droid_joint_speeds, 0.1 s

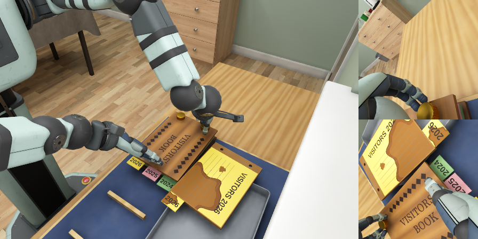R joints 93 7 57 106 7 31 82, 432 179 145, 21 98 -3, 33 -10 -94, 25, tips 46 87 62, 22 121 81, 4 129 86, -15 119 85. L joints 106 4 11 73 59 -38 86, 489 339 68, 0 0 -100, 50 -86 0, 31, tips 13 -18 105, 20 -61 106, 5 -61 105, -8 -35 52. Torso joints 732. Base. Camera 717 -154 595, -40 61 -68, 84 55 1

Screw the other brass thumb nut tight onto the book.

[0.03, 0.01, 0.02, 0.03, 0.04, 0.00, 0.03, 0.66, 0.000, 0.000, 0.000, 0.000, 0.000, 0.000, 0.000, 0.000, 0.000, 0.000, 0.000, 0.000, -0.69, -0.23, -0.91, -1.56, 0.11, -2.16, 0.65, 0.62, 0.000, 0.000, 0.000, 0.000, 0.000, 0.000, 0.000, 0.000, 0.000, 0.000, 0.000, 0.000, -0.013, 0.000, 0.000, 0.00]
